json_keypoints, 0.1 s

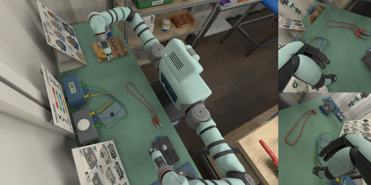R 415 -296 203, 0 0 -100, 0 100 0, 23, tips 13 22 104, 18 57 105, 3 57 105. L 417 304 202, 0 1 -100, 0 100 1, 23, tips 13 -21 104, 18 -57 105, 3 -57 105. Base. Camera 542 242 859, -27 -35 -90, -90 43 10
{"right": {"points": [414.7, -295.2, 323.2, 415.1, -317.2, 203.3, 415.2, -274.0, 203.1], "thumb": [12.6, 21.5, 104.5], "index": [17.7, 57.3, 105.4], "middle": [3.2, 57.3, 105.4]}, "left": {"points": [417.3, 303.0, 321.8, 417.2, 325.3, 201.9, 417.1, 282.0, 201.6], "thumb": [12.9, -21.3, 104.1], "index": [17.8, -57.4, 105.1], "middle": [3.2, -57.2, 105.2]}, "base": [0.0, 0.0, 0.000]}

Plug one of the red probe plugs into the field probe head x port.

{"right": {"points": [404.8, -265.9, 317.7, 407.8, -287.7, 197.7, 402.6, -244.8, 197.6], "thumb": [13.2, 21.5, 104.5], "index": [17.6, 57.1, 105.4], "middle": [3.2, 57.5, 105.5]}, "left": {"points": [417.1, 302.1, 322.0, 417.1, 324.7, 202.2, 417.0, 281.1, 201.9], "thumb": [13.0, -21.2, 104.1], "index": [17.8, -57.8, 104.7], "middle": [3.2, -57.3, 105.2]}, "base": [0.0, -0.2, 0.000]}
